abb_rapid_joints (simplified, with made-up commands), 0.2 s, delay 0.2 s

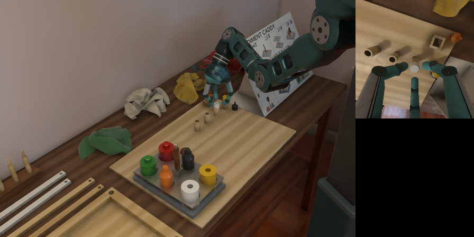R joints 2 38 63 41 -109 86, 561 56 82, -1 0 -100, 23 -97 -1, 37, tips 0 -26 153, 24 14 153, -24 14 153. Torso joints 710. Base. Camera -532 614 887, 76 -28 -59, -37 -93 -5
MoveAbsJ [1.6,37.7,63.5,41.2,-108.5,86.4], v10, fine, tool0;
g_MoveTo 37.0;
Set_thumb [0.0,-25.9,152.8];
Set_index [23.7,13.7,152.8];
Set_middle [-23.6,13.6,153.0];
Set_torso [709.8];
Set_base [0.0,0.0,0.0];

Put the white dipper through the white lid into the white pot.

MoveAbsJ [1.6,37.5,60.8,40.6,-106.4,84.4], v60, fine, tool0;
g_MoveTo 3.1;
Set_thumb [0.0,-1.9,144.4];
Set_index [-3.0,-1.4,140.5];
Set_middle [3.2,-1.5,140.6];
Set_base [-0.2,0.0,0.0];
